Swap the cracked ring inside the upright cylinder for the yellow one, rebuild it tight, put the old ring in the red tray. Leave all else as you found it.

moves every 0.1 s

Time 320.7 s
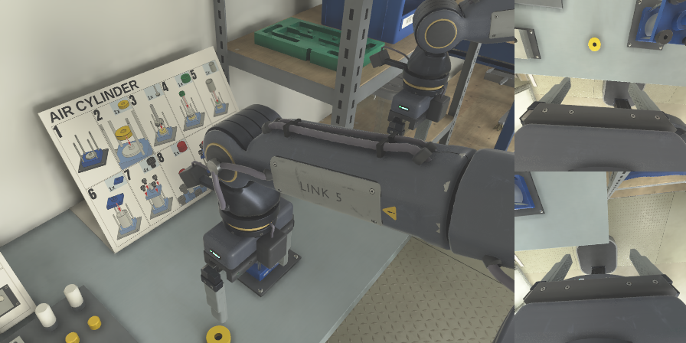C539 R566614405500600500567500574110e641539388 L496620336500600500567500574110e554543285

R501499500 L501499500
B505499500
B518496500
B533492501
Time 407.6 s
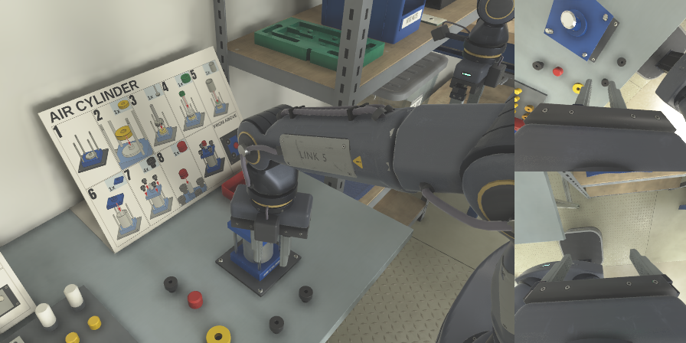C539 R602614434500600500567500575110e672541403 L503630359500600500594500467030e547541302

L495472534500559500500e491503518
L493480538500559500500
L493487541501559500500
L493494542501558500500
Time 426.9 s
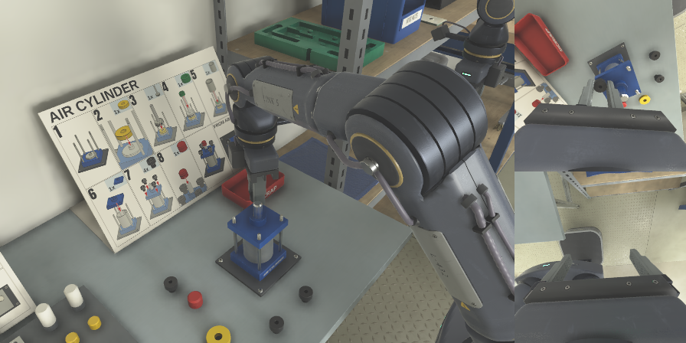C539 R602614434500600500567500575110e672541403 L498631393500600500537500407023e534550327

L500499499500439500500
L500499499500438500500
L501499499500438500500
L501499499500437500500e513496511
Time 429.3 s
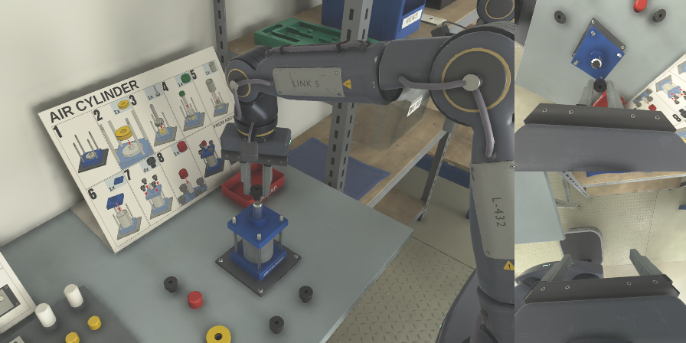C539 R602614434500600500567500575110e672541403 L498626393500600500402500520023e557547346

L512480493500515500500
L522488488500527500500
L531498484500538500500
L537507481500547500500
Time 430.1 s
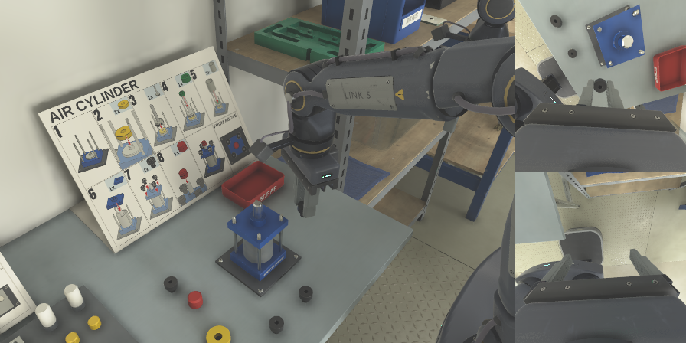C539 R602614434500600500567500575110e672541403 L520629382500600501470499596023e561538323

L525540487500555500500
L524542487500556500500
L522541488500553500500
L517537492500539500500
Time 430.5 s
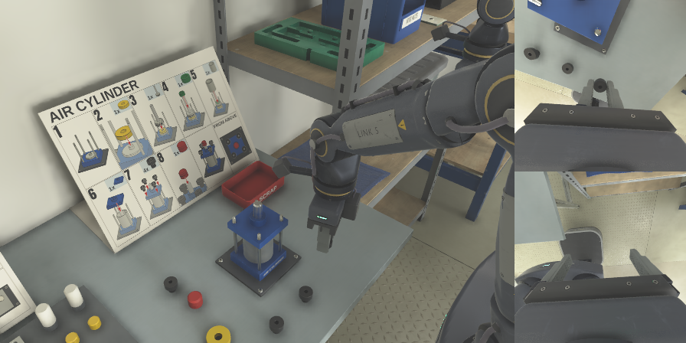C539 R602614434500600500567500575110e672541403 L530647377500600500547500588023e557539322

L511534494500525500500e494505517
L505525497500512500500
L502516499
L501508499
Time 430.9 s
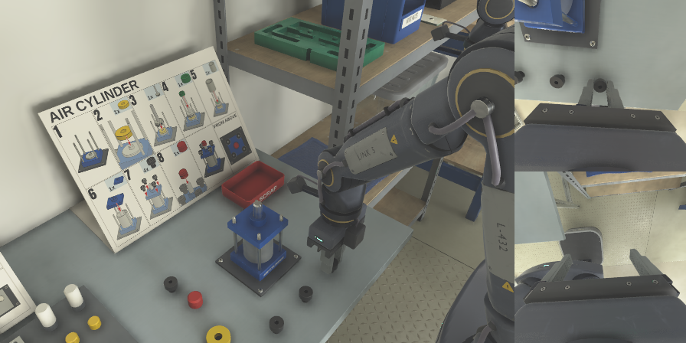C539 R602614434500600500567500575110e672541403 L533659376500600500567500574023e554541329

hold
hold
L500500499500500500515
L500500499500500500513
hold
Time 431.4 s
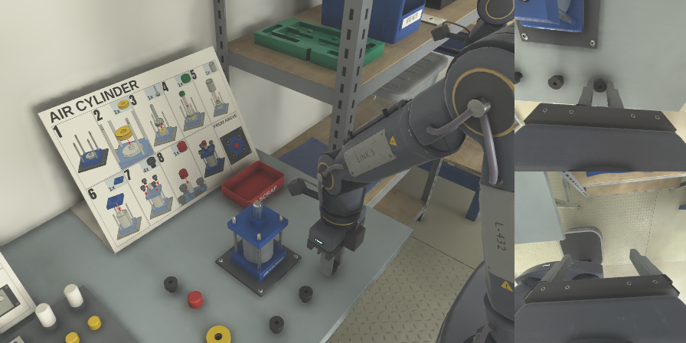C539 R602614434500600500567500575110e672541403 L533659375500600500567500575024e554541329

hold
hold
hold
hold
hold
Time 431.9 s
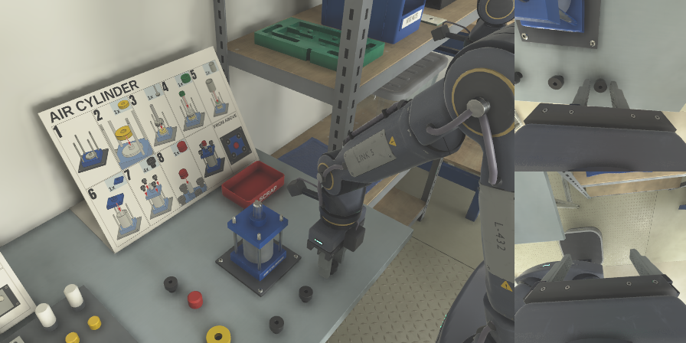C539 R602614434500600500567500575110e672541403 L533659375500600500567500575036e554541329

L499490500
L497479500
L490468501
L482461503500500500540
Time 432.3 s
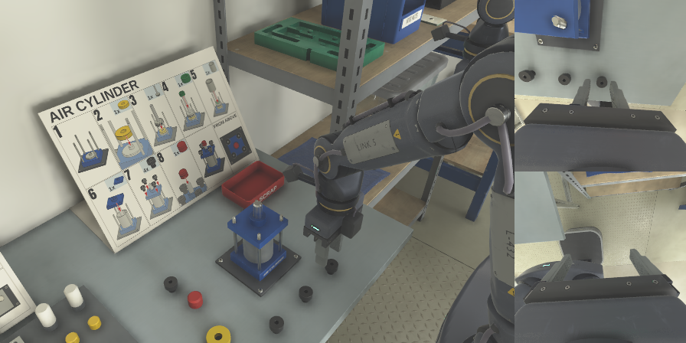C539 R602614434500600500567500575110e672541403 L530649376500600500567500575036e555540324

L475457504500500500540
L471455505500500500540
L469456505500500500540
L466457505500500500537
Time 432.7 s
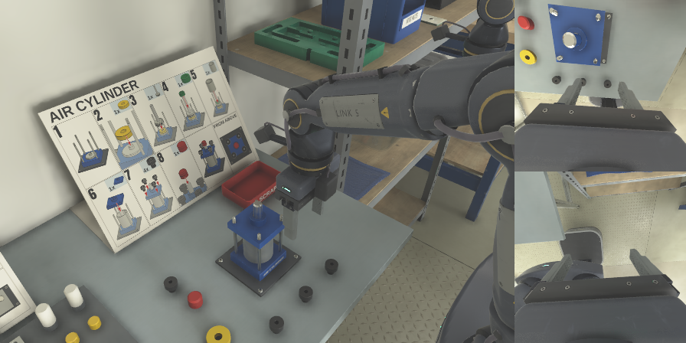C539 R602614434500600500567500575110e672541403 L517631379500600500567500575076e554539318

L466465506
L466474506
L468485506
L471496505
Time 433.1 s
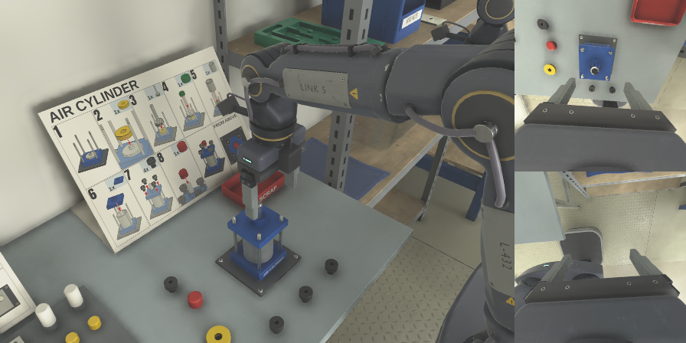C539 R602614434500600500567500575110e672541403 L503621381500600500567500575092e551541322

L480509503
L489519501
L496528500
L499532500
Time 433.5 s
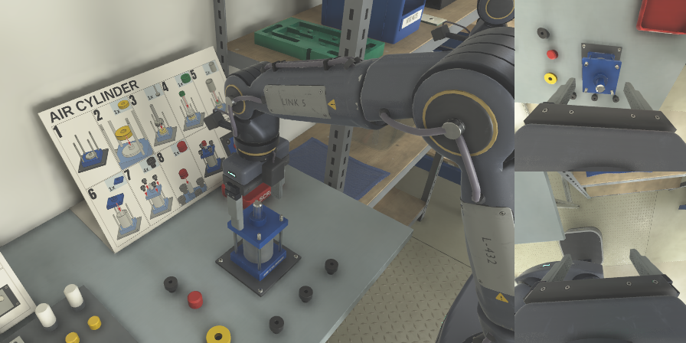C539 R602614434500600500567500575110e672541403 L498631382500600500567500575092e547543327

L500528500
L501519500
L501509499
L501502499
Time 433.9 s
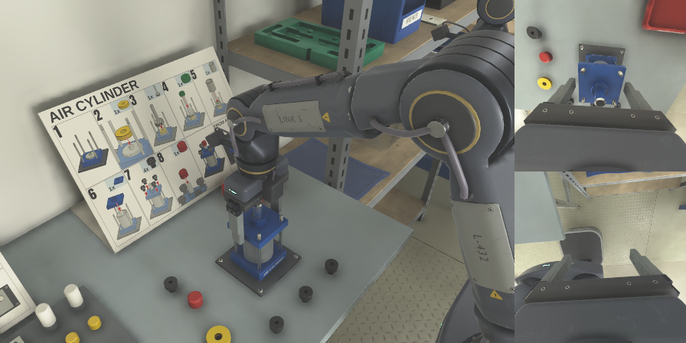C539 R602614434500600500567500575110e672541403 L498638382500600500567500575092e545545329

hold
L501499499500500500460
L500499499500500500460
L500500499500500500460
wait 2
